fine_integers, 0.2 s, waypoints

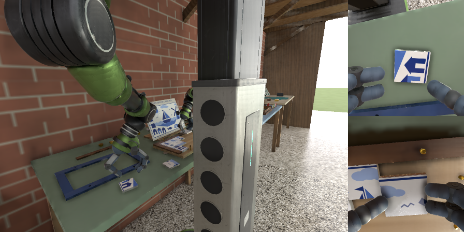R 293 -316 51, 0 -1 -100, 1 -100 1, 42, tips 0 -29 129, 12 30 131, -12 30 131. L 170 188 45, 0 0 -100, 30 95 0, 49, tips 0 33 129, 12 -32 131, -12 -32 130. Base. Camera -294 455 358, 65 -73 -21, -75 -66 -3
29272,-31560,5115,31314,186,18,4207,0,-2942,12900,1152,2982,13077,-1152,2969,13087,17024,18785,4467,-4760,-31021,54,4877,0,3342,12927,1151,-3247,13081,-1151,-3243,13040,0,0,0

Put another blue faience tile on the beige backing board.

29881,-30963,3662,31409,35,82,2737,0,-944,11895,1151,1383,12381,-1151,1369,12391,16976,19772,2472,-4161,-31144,-61,4890,0,3319,12921,1152,-3090,13105,-1152,-3254,13030,40,4,4
